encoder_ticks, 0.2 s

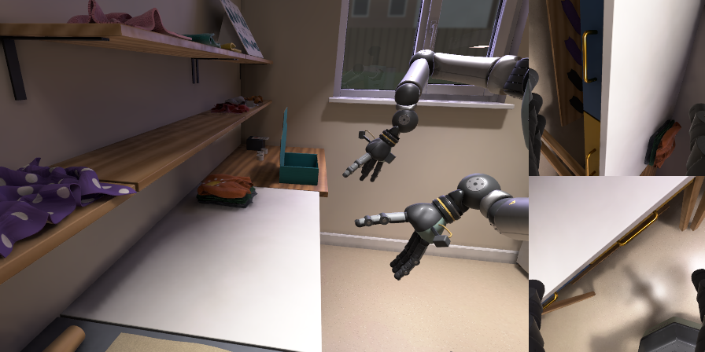R joints 105 52 -121 129 -57 -37 -77, 529 -227 934, 56 1 -83, -46 -83 -32, 126, tips 0 -76 145, 23 103 129, 0 74 147, -23 103 129. L joints 61 46 -117 131 54 -81 -124, 496 150 885, 76 2 -65, 65 1 76, 126, tips 0 76 145, 23 -74 147, 0 -74 147, -23 -74 147. Torso joints 745. Base. Camera 650 832 1268, 18 -93 -32, -98 -19 2
3244,2639,672,3517,1395,1632,1177,126,0,-76,145,23,103,129,0,74,147,-23,103,129,2748,2575,721,3537,2661,1121,633,126,0,76,145,23,-74,147,0,-74,147,-23,-74,147,745,0,0,2048

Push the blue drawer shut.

3248,2640,674,3523,1386,1637,1185,126,0,-76,146,23,103,129,0,74,147,-23,103,129,2733,2582,741,3539,2658,1123,621,126,0,76,145,23,-74,147,0,-74,147,-23,-74,147,745,0,0,2048
